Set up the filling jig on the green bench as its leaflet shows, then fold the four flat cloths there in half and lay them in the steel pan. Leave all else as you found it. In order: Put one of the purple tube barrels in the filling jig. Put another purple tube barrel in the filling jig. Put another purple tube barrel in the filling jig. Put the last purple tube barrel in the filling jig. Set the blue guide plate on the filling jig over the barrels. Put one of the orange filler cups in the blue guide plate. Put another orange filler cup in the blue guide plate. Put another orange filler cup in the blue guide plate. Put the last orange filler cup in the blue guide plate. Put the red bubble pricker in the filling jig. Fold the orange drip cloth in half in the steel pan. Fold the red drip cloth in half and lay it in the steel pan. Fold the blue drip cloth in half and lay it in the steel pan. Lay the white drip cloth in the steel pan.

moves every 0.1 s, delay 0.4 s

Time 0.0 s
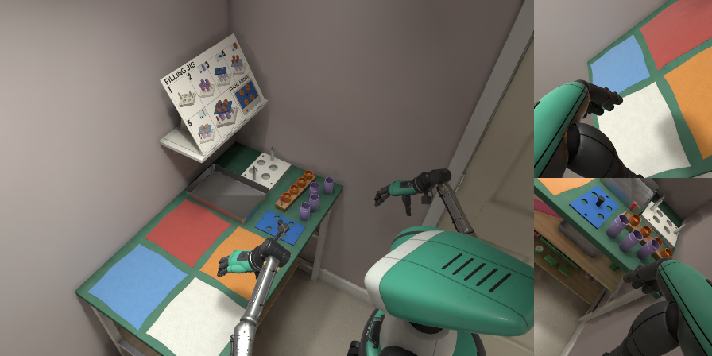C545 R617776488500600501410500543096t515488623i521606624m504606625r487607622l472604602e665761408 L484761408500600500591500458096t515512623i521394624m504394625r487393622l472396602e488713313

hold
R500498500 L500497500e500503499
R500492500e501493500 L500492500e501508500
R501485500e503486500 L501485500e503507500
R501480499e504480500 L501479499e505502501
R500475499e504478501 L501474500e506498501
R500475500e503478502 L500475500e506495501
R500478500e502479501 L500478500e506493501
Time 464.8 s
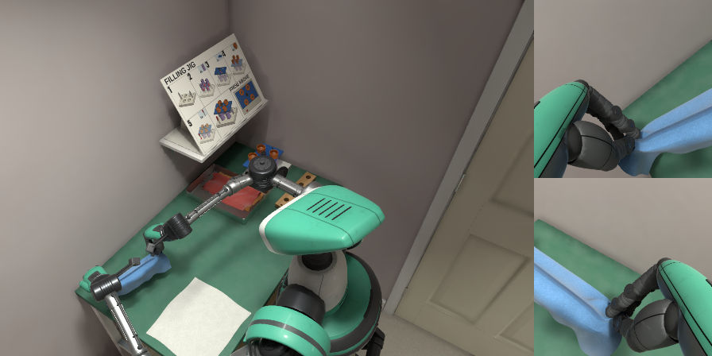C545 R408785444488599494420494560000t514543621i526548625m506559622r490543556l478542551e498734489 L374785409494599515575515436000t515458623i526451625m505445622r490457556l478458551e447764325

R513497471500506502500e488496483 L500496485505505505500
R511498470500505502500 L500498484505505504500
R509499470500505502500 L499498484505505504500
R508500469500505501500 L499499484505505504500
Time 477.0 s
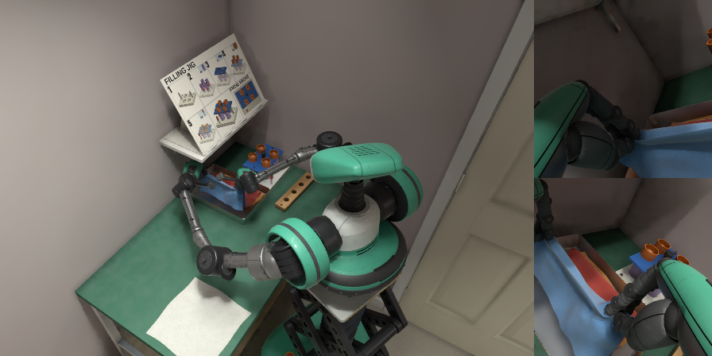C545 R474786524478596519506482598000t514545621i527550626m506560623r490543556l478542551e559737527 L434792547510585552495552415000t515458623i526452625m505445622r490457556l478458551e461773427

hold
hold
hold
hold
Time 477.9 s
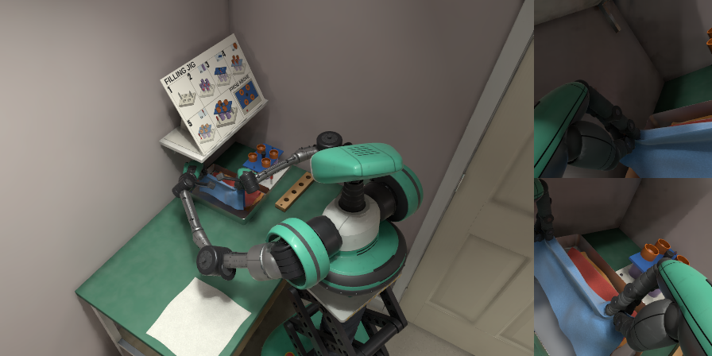C545 R474786524478596519506482598000t514545621i527550626m506560623r490543556l478542551e559737527 L434792547510585552495552415000t515458623i526452625m505445622r490457556l478458551e461773427

R502503501 L499501502
R502507502e502500502 L500503503
R503510503e502501502 L501504504
R504512504 L502506505
R504514505 L502506506
R505515506 L503507507
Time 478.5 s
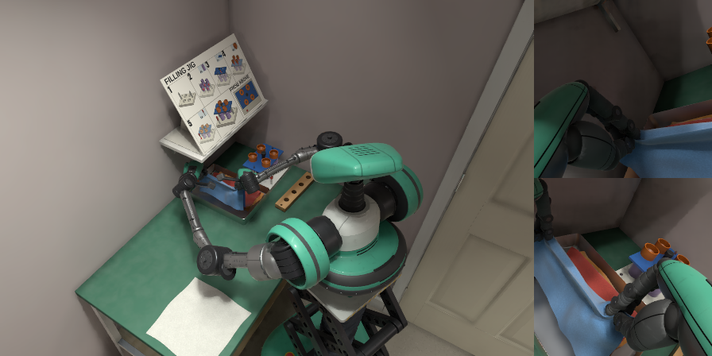C545 R475787524478596519506482598000t514545621i527550626m506560623r490543556l478542551e559738527 L434793547510585552495552415000t515458623i526452625m505445622r490457556l478458551e461773427

R505515507 L504508508
R506514508 L504508508
R506513509 L504508509
R507513509 L505508510
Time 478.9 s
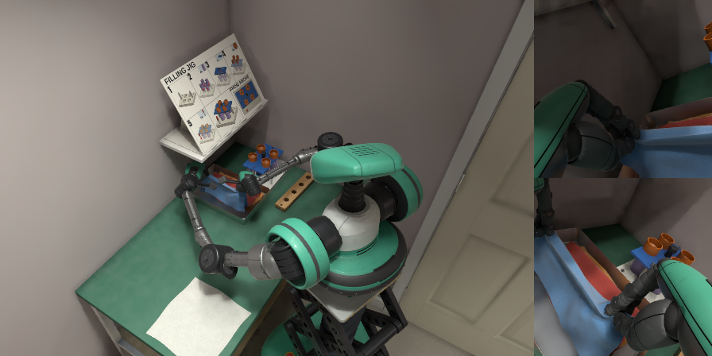C545 R476793526478596519506482598000t514545621i527550626m506560623r490543556l478542551e560739528 L435796549511585552495552415000t515458623i526452625m505445622r490457556l478458551e462773429

R507513510 L505509510
R507512510 L506509511
R508512510e507501504 L506509511
R508512510 L506509511
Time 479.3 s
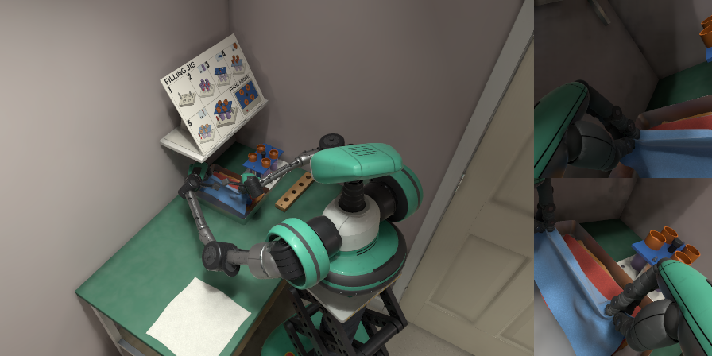C545 R478798530478596519506482598000t514545621i527550626m506560623r490543556l478542551e563742530 L437800553511585552495552415000t515458623i526452625m505445622r490457556l478458551e465774432

R507511510 L506509511
R507510509 L505509510
R506508508 L504506509
R505506506 L503503506
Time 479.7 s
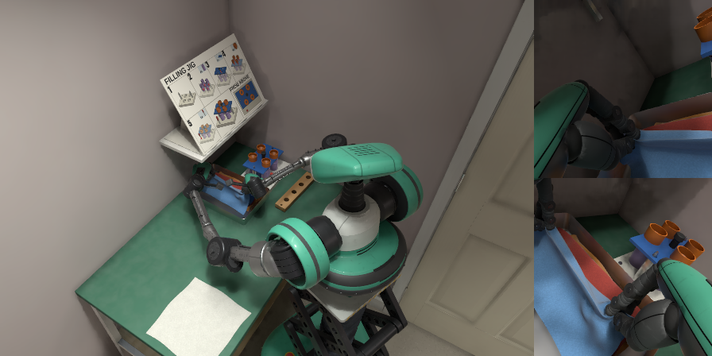C545 R481803534478596519506482598000t514545621i527550626m506560623r490543556l478542551e566744531 L440804557511585552495552415000t515458623i526452625m505445622r490457556l478458551e467774437

R503504504 L501502504
R502502501
hold
hold
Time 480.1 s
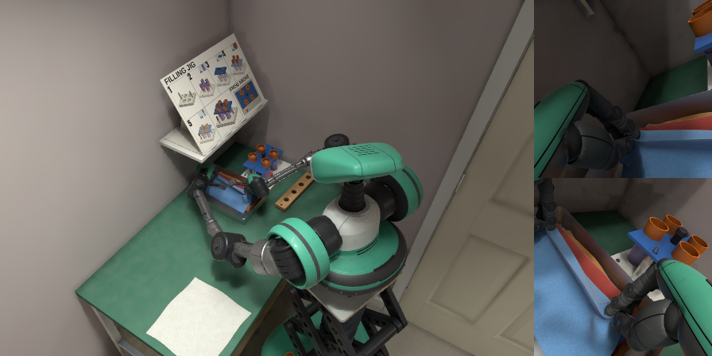C545 R483807538478596519506482598000t514545621i527550626m506560623r490543556l478542551e569745533 L443808561511585552495552415000t515458623i526452625m505445622r490457556l478458551e471774441

R499498498 L498496499
R498495495 L497494496
R496491492 L495490493
R494488489 L492487490
R493486487 L491484488
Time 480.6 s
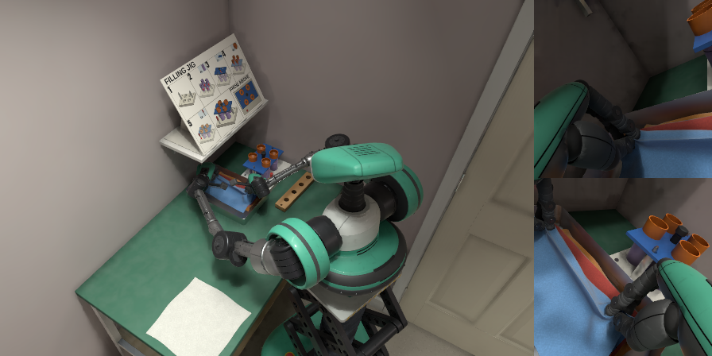C545 R484808539478596519506482598000t514545621i527550626m506560623r490543556l478542551e570745533 L443809562510585552495552415000t515458623i526452625m505445622r490457556l478458551e471774443

R493485486 L490484487e487498485
R492484486e490491495 L490483487
R492484486 L490483487
R492484486 L490483486
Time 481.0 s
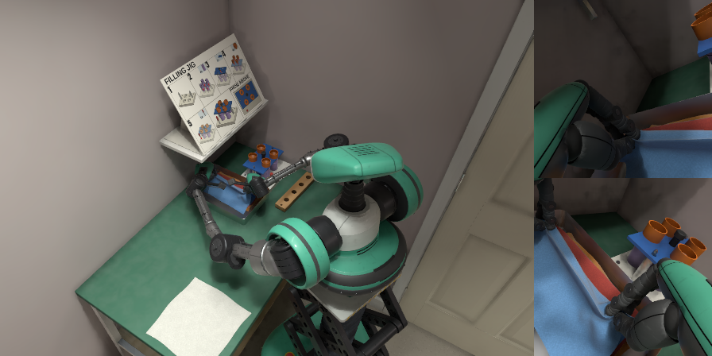C545 R482804536478596519506482598000t514545621i527550626m506560623r490543556l478542551e568744532 L441805559510585552495552415000t515458623i526452625m505445622r490457556l478458551e469774439

R492486485 L490485485
R491486485 L489485485
R491487484 L489487485
R491489485 L489489486
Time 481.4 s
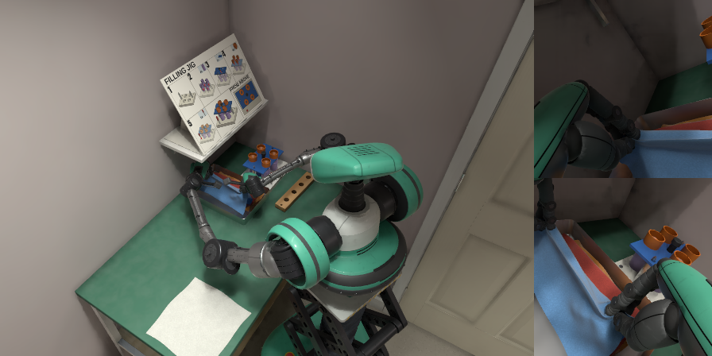C545 R478798530478596519506482598000t514545621i527550626m506560623r490543556l478542551e564741530 L438798554510585552495553415000t515458623i526452625m505445622r490457556l478458551e464773433

R492491486 L490491487
R494493489 L492493490
R496495492 L495495494
L497497497
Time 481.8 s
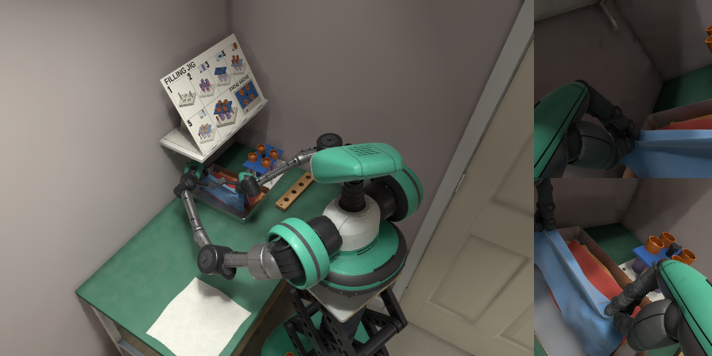C545 R475792524478596519506482598000t514545621i527550626m506560623r490543556l478542551e559740527 L434793547510585552495553415000t515458623i526452625m505445622r490457556l478458551e461772427

hold
hold
hold
hold
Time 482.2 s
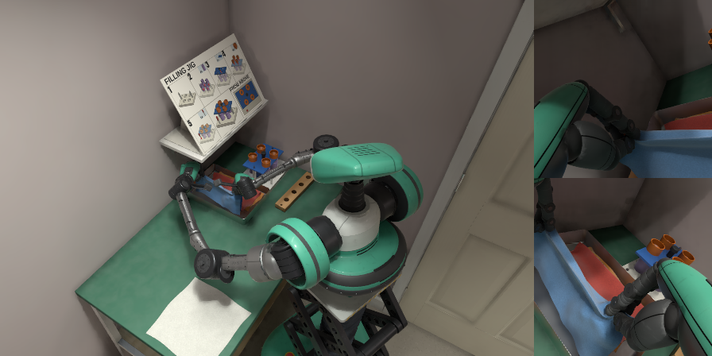C545 R472789519478596519506482598000t514545621i527550626m506560623r490543556l478542551e556739524 L431790543510585552495553415000t515458623i526452625m505445622r490457556l478458551e460772423

hold
hold
hold
hold
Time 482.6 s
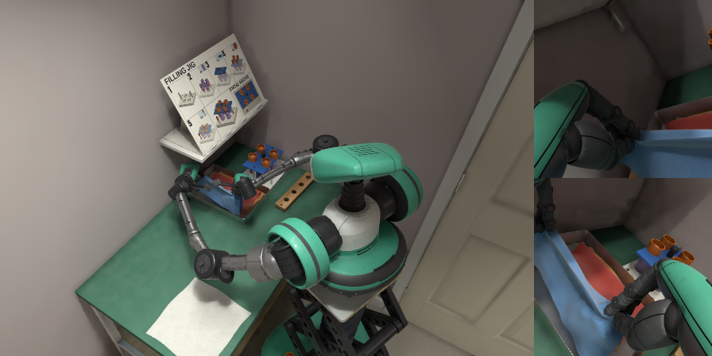C545 R472789519478596519506482598000t514545621i527550626m506560623r490543556l478542551e556739524 L431790542510585552495553415000t515458623i526452625m505445622r490457556l478458551e460772423

hold
hold
hold
hold
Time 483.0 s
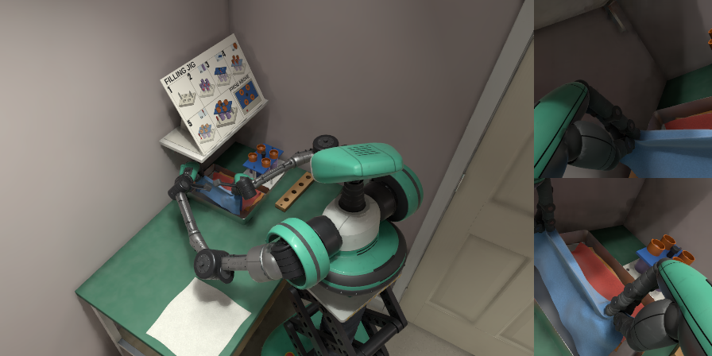C545 R472789519478596519506482598000t514545621i527550626m506560623r490543556l478542551e556739524 L431790542510585552495553415000t515458623i526452625m505445622r490457556l478458551e460772423

hold
hold
hold
hold
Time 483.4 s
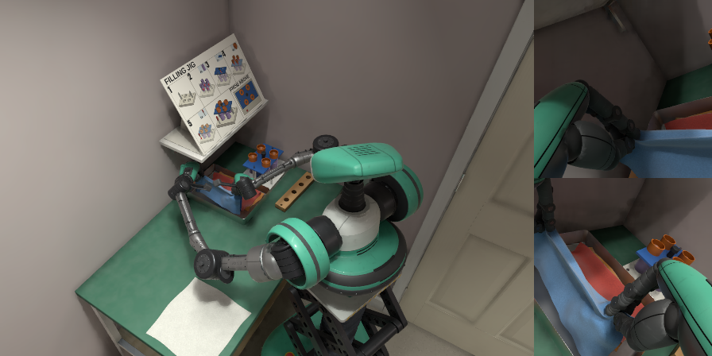C545 R472789519478596519506482598000t514545621i527550626m506560623r490543556l478542551e556739524 L431790542510585552495553415000t515458623i526452625m505445622r490457556l478458551e460772423

hold
hold
R501502500 L499501500
R501504500 L499503500
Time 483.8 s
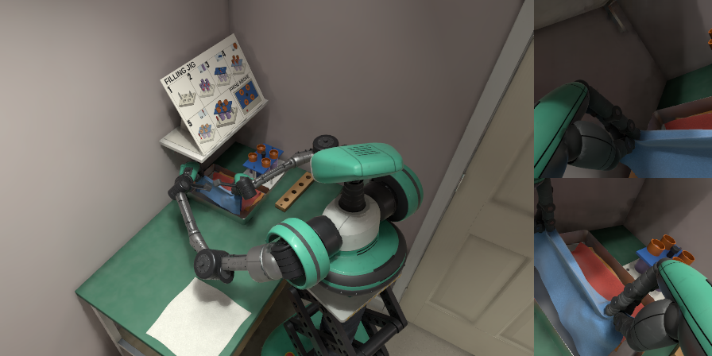C545 R472789519478596519506482598000t514545621i527550626m506560623r490543556l478542551e556739524 L431790542510585552495553415000t515458623i526452625m505445622r490457556l478458551e460772423

R501508500 L499506501
R501511501e500502500 L499508502
R502515502e501503501 L500511503
R503516503 L501513504
R505517506 L503514506
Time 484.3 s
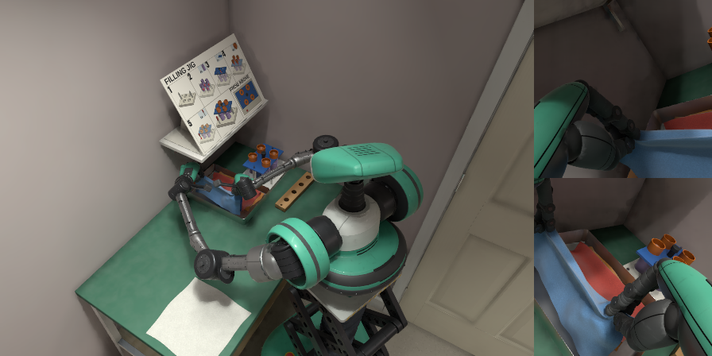C545 R472789519478596519506482598000t514545621i527550626m506560623r490543556l478542551e556739524 L431791542510585552495552415000t515458623i526452625m505445622r490457556l478458551e460772423

R506515508 L504513509
R507513510 L506512511
R509512512 L507510513
R510511513 L508509514
